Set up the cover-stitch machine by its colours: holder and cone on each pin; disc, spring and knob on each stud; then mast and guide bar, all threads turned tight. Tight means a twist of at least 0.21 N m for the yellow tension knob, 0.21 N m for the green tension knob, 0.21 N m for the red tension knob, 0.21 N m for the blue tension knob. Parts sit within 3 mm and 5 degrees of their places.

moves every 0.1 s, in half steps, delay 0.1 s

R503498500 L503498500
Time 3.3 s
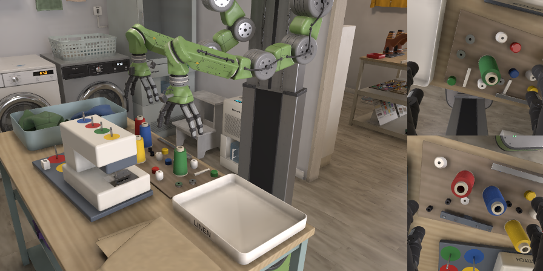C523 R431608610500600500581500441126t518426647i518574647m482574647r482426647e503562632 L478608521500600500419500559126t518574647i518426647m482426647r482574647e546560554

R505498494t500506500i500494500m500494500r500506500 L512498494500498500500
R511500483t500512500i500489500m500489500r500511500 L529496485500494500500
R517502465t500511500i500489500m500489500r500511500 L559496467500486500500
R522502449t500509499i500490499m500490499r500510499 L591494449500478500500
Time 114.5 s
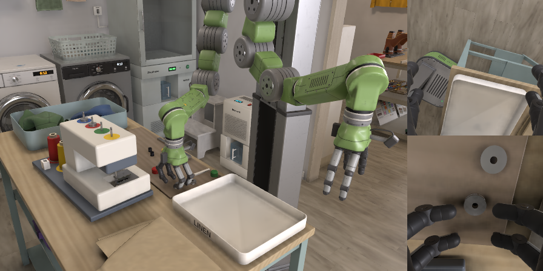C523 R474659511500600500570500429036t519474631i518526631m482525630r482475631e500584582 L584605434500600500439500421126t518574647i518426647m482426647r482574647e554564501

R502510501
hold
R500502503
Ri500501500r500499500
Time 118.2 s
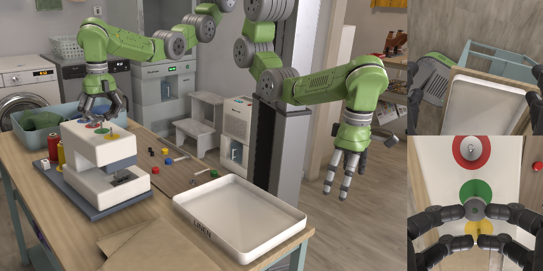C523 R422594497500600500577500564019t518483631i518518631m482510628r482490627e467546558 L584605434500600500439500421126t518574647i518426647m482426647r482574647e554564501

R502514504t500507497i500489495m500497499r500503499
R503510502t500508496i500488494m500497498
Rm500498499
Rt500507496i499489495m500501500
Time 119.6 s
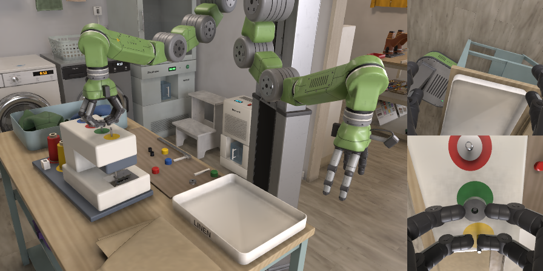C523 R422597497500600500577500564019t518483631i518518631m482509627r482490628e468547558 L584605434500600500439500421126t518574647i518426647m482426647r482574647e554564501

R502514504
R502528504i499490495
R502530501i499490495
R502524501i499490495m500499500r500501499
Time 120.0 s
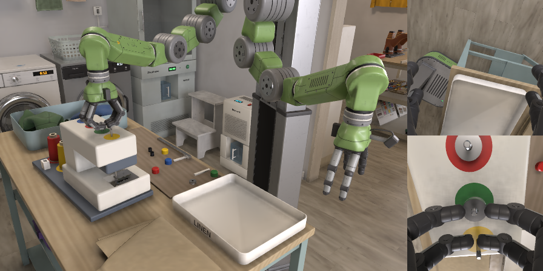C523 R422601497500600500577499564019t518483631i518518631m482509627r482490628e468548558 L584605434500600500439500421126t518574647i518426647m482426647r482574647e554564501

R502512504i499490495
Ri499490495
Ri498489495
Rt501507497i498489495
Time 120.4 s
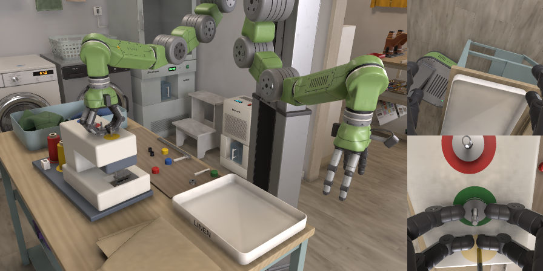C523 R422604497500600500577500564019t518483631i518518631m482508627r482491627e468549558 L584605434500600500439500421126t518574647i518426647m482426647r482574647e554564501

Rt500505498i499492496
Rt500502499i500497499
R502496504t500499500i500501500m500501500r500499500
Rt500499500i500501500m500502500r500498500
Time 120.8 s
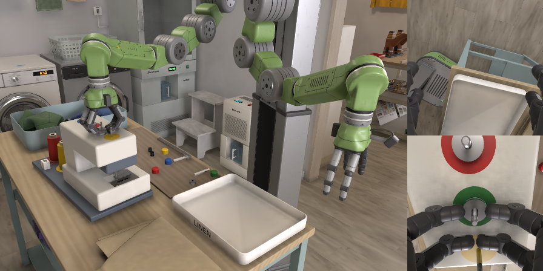C523 R422604497500600500577500564020t518482631i518518631m482508627r482491627e468549558 L584605434500600500439500421126t518574647i518426647m482426647r482574647e554564501

R502496501t500498500i500501500m500503500r500497500
R502494501t500498499i500502499m500503500r500497500
R502492504t500495499i500505499m500508501r500492501
R502480504t500493500i500508500m500513502r500488502
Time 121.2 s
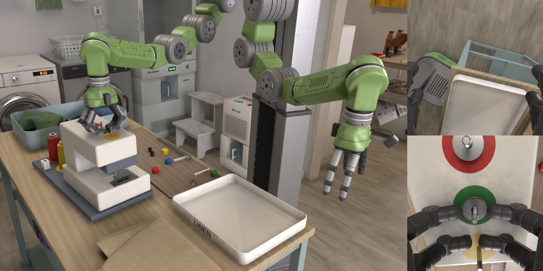C523 R422603497500600500577500564027t518479630i518521630m482513627r482487627e468549558 L584605434500600500439500421126t518574647i518426647m482426647r482574647e554564501

R503464502i500505501m500512503r500489503
R514448505t500498500i500502500m500508502r500492502
R527444511m500504501
R553462516r500498501
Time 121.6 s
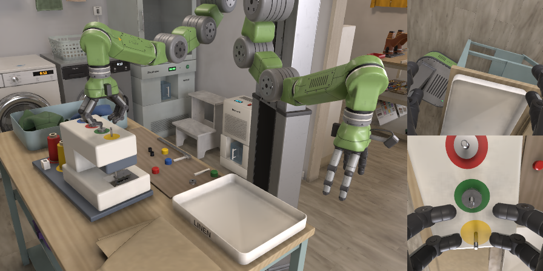C523 R424594497500600500577500564036t518474630i518526631m482524630r482476630e468548558 L584605434500600500439500421126t518574647i518426647m482426647r482574647e554564501

R580484521
R602514529
R614536533501502498500r500499500
R617552532
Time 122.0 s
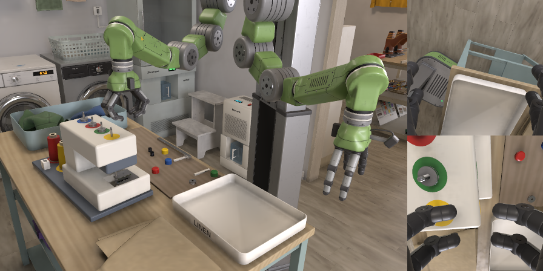C523 R445595503499600499577501563036t518474630i518526631m482525630r482474630e482558566 L584605434500600500439500421126t518574647i518426647m482426647r482574647e554564501

R613560530
R608570528
R602578529501502498500
R595588528
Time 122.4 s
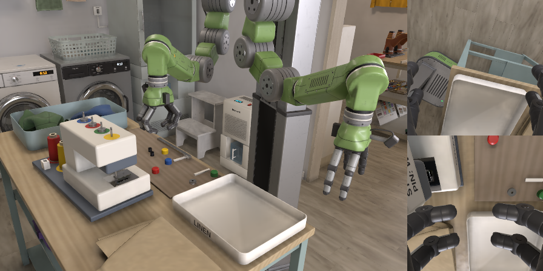C523 R468609509499600500578501563036t518474630i518526631m482525630r482474630e496573577 L584605434500600500439500421126t518574647i518426647m482426647r482574647e554564501

R587594525
R577604522
R566608519
R555606517
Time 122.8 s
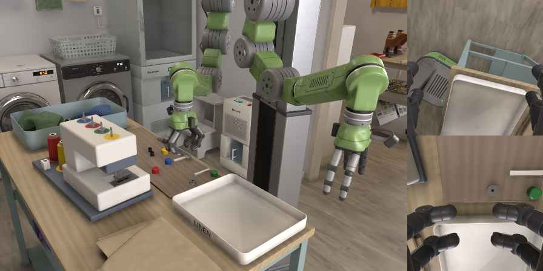C523 R485632514500600501578500562036t518474630i518526631m482525630r482474630e504584587 L584605434500600500439500421126t518574647i518426647m482426647r482574647e554564501

R545594514498502499500
R530572511
R515548507
R506524502
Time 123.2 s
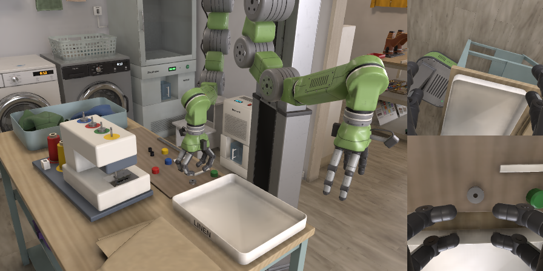C523 R492648515500600500579500562036t518474630i518526631m482525630r482474630e507587591 L584605434500600500439500421126t518574647i518426647m482426647r482574647e554564501

hold
Re500480503
Re500480503
hold
hold
R499500502
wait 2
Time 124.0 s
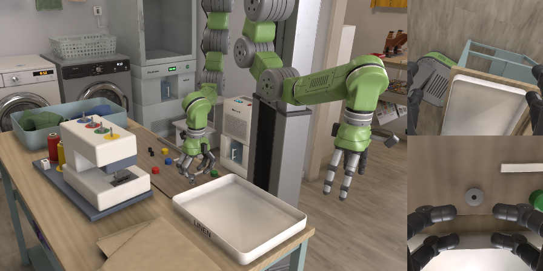C523 R492649515500600500579500562036t518474630i518526631m482525630r482474630e507587591 L584605434500600500439500421126t518574647i518426647m482426647r482574647e554564501

hold
R499514502
R499530502
R502540501
R502542501
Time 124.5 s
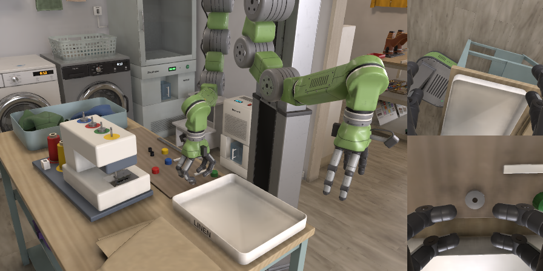C523 R492654515500600500579500562036t518474630i518526631m482525630r482474630e507587591 L584605434500600500439500421126t518574647i518426647m482426647r482574647e554564501

R500534503
R500522503
R500510503
hold
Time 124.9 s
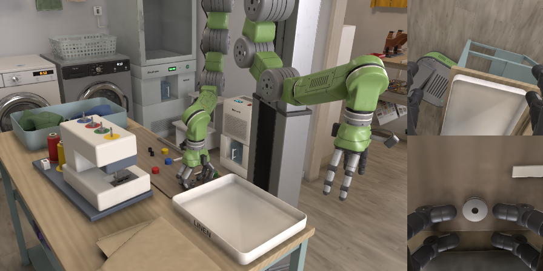C523 R492660515500600500579500562036t518474630i518526630m482525630r482474630e507587590 L584605434500600500439500421126t518574647i518426647m482426647r482574647e554564501

hold
Rt500500501
Rt500503501i500498501m500498501r500503500
Rt500508500i500492500m500492500r500508500
Rt500511500i500489500m500489500r500512500
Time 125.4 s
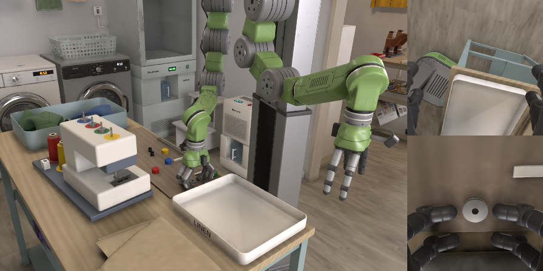C523 R492660515500600500579500562035t518475630i518526630m482525630r482474630e507587590 L584605434500600500439500421126t518574647i518426647m482426647r482574647e554564501

Rt500501499i500496499m500496498r500504498
Rt500502498i500493497m500493496r500506496
Rt500505497i500490495m500492495r500508495
R500498503i500492495
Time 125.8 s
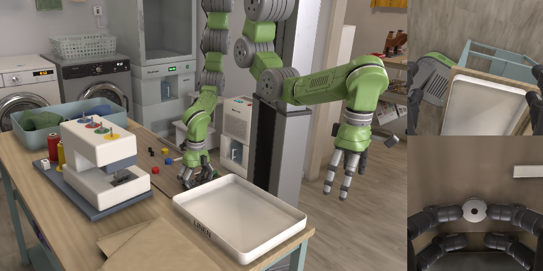C523 R492660515500600500579500562022t518481629i518518629m482516629r482483629e507587590 L584605434500600500439500421126t518574647i518426647m482426647r482574647e554564501

R500484503t500508497i500490496m500493498r500507498
R496464502t500509497i500489496m500495499r500505499
R482434496t500509497i500488496m500496500r500504500
R469408491t500509497i500487495m500497500
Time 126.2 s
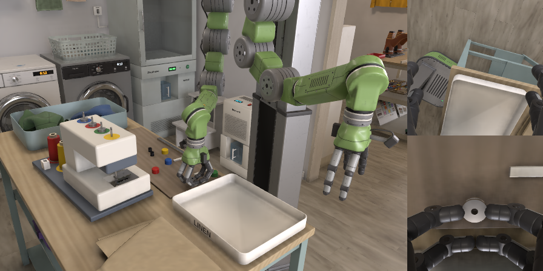C523 R491655515500600500579500562019t518483630i518518630m482507625r482493625e506587591 L584605434500600500439500421126t518574647i518426647m482426647r482574647e554564501

R453392489
R439382483
R429380480502498501500t500507496i500489494m500501500r500499500
R426382478t500505497i500491496m500503501r500498501
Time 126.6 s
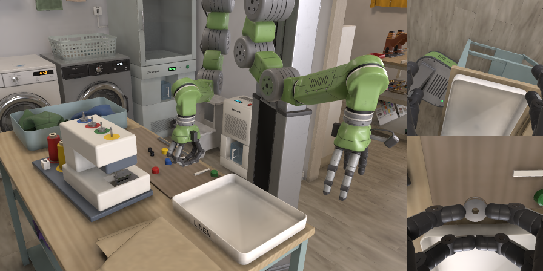C523 R480631512500600499579500562019t518483631i518518631m482506626r482493626e501582584 L584605434500600500439500421126t518574647i518426647m482426647r482574647e554564501

R423386475502496501500t500504498i500492497m500504502r500496502
R419390470500494500500i500493497
R413396462500494500500
R409404454502494501500t500505497i500492496m500499500r500501500
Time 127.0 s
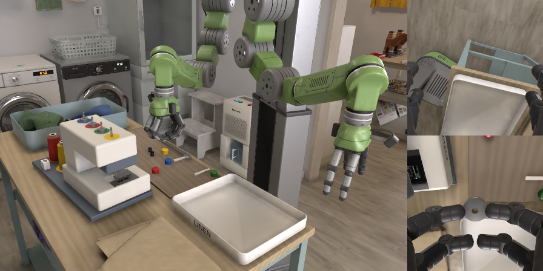C523 R463607505500600499576500565019t518483631i518518631m482510628r482489628e490568570 L584605434500600500439500421126t518574647i518426647m482426647r482574647e554564501

R405418446t500506497i500490496m500498499r500502499
R403434439500496500500
R410456443t501507497i500489495m500498499r500502499
R424478451
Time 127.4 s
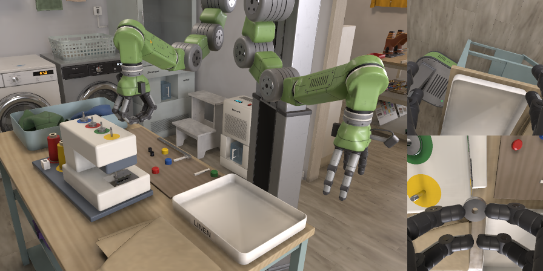C523 R444592494501600501574499567019t518483631i518518631m482509627r482491627e479553558 L584605434500600500439500421126t518574647i518426647m482426647r482574647e554564501

R452504468
R478520486t500506497i500490496m500501500
R495520496i500491496r500499501
Ri500492496m500502501r500498501
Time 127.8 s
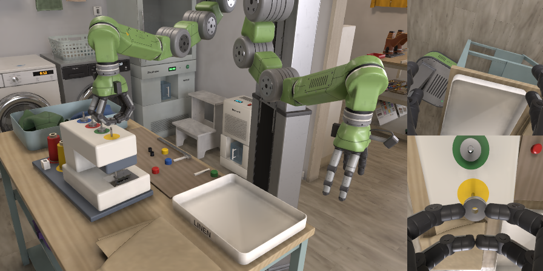C523 R432593486501600501574498567019t519483631i518518631m482508627r482492627e472541551 L584605434500600500439500421126t518574647i518426647m482426647r482574647e554564501

Rt500505497e504488505
R503500502499500502500e503488502 Le500502497
hold
R500498503t499506497i500491496m500499500r500501500
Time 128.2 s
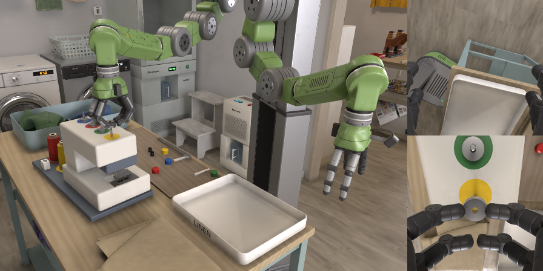C523 R432593486500600500574500567019t519483631i518518631m482509628r482490628e472540551 L584605434500600500439500421126t518574647i518426647m482426647r482574647e554564501

Ri500490495m500499499r500502499
R502498504t500507497m500498499
R502506504
R502514504
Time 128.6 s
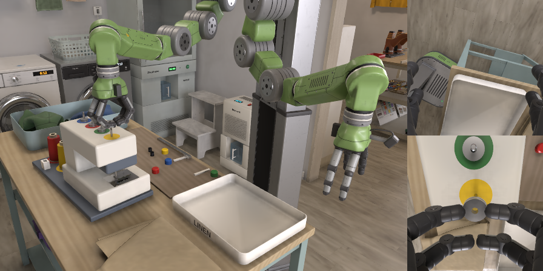C523 R432593486500600500574500567019t518483631i518518631m482508627r482492627e472541552 L584605434500600500439500421126t518574647i518426647m482426647r482574647e554564501

R502516504
R502512504t500506497i500491496m500501500r500499500
Rm500502501
R502500504t500505497i500492496r500498501
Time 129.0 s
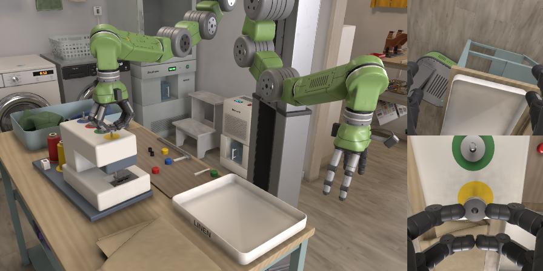C523 R432597486500600500574500567019t519483631i518518631m482508627r482491627e472542552 L584605434500600500439500421126t518574647i518426647m482426647r482574647e554564501

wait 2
Rt500506497i500491496m500499500r500501500
Rt500507497i500490496m500499499r500502499
Ri500490495m500498499
Rm500499499
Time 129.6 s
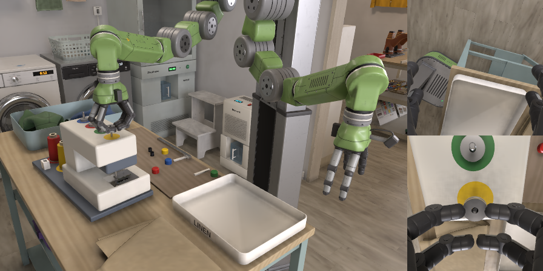C523 R432597486500600500574500567019t519483631i518518631m482508627r482491627e472542552 L584605434500600500439500421126t518574647i518426647m482426647r482574647e554564501

R504498505
Rt500506497i501491496m500501500r500499500
Ri501491496m500501501
Rt500505497i501492496r500498501
R503506502i501491496r500499501
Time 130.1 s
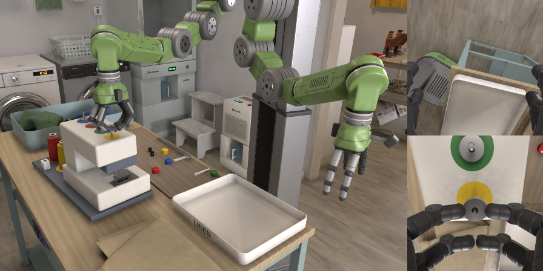C523 R432597486500600500574500567019t519483631i518518631m482508627r482491627e472542552 L584605434500600500439500421126t518574647i518426647m482426647r482574647e554564501

R503522502t499506497i501491496
R500530503
R502528504i501490495m500499499r500501499
R502516504i501490495
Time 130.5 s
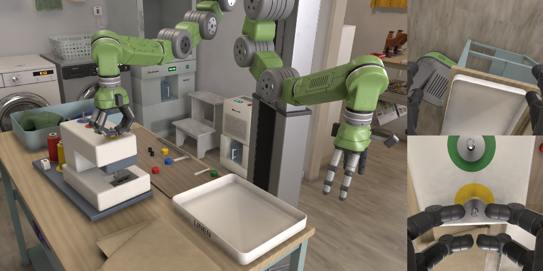C523 R432601486500600500574500567019t518483631i518518631m482509627r482490628e472543552 L584605434500600500439500421126t518574647i518426647m482426647r482574647e554564501

R502506504i501490495
Ri501490496
hold
hold
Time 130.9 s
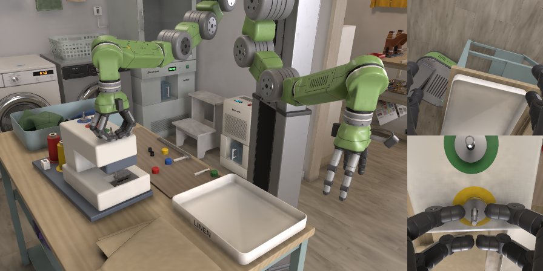C523 R432604486500600500574500567019t518483631i518518631m482508627r482491627e473544552 L584605434500600500439500421126t518574647i518426647m482426647r482574647e554564501

Rt500504498i500495498
R502496504t500500499i500499500
Rt500499500i500501500m500501500r500499500
R500494503t500498500i500501500m500502500r500498500
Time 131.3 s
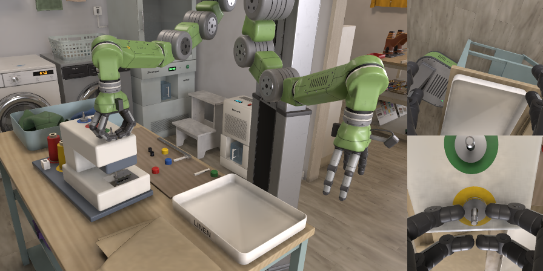C523 R432603486500600500574500567021t518481631i518519631m482508627r482491627e473544552 L584605434500600500439500421126t518574647i518426647m482426647r482574647e554564501

Rt500498500i500502499m500503500r500497500
R503492502t500497499i500503499m500504500r500496500
R503478502t500493500i500508500m500513502r500489502
R504462505t500495500i500506500m500513503r500488503
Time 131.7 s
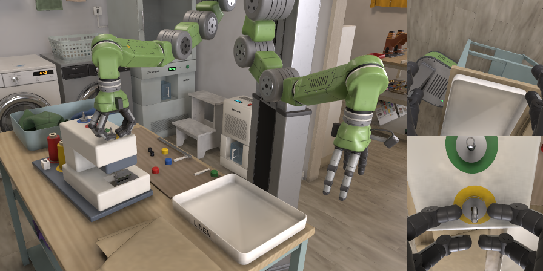C523 R432601486500600500574500567030t518477630i518523631m482514627r482485627e473543552 L584605434500600500439500421126t518574647i518426647m482426647r482574647e554564501

R508448516i500503500m500511503r500490503
R515444532500502500500
R527462559500508500500t501500500m500503501r500497501
R538490585500514500500
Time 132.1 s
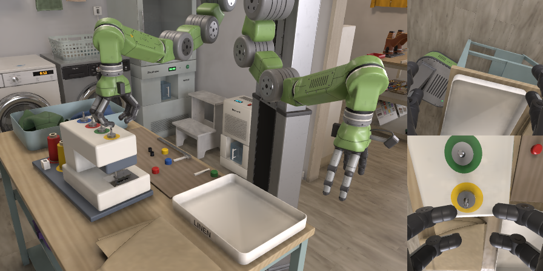C523 R434591490500600499575501566036t518474631i518526631m482524630r482476630e474545554 L584605433500600500439500421126t518574647i518426647m482426647r482574647e554564501

R546522604501524498500
R548544614501534498500
R545560618502540497500
R537568615504542498500
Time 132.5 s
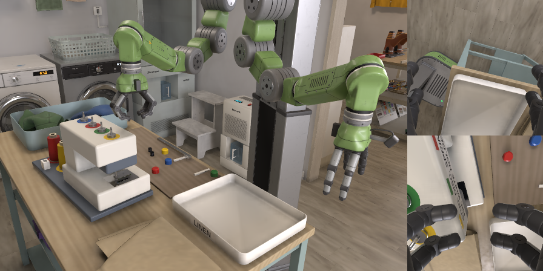C523 R445599516500600498589501546036t519474631i518526631m482525630r482475630e485564577 L584605434500600500439500421126t518574647i518426647m482426647r482574647e554564501

R528574613504544498500
R518580613501544498500
R508584610501544498500
R499588608503544500500
